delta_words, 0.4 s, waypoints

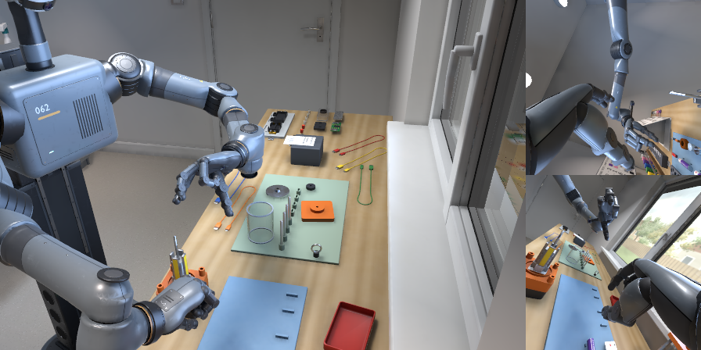R -135 619 587, 31 87 39, 55 -50 67, 18, tips 17 23 123, 26 70 125, 6 44 75, -13 40 67. L -136 503 771, 1 50 -87, 77 55 33, 96, tips 17 13 122, 29 -106 123, 6 -107 125, -13 -40 67. Base. Camera 797, -2 49 87, 100 3 0

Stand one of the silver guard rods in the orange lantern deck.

R right 0 tipaway 0 open 1t500500500i500500500m500500500r500500500 L right 110 down 10 away 20 tipaway 8 ccw 31 tipleft 20t500500500i500500500m500500499r500500500 B500500500
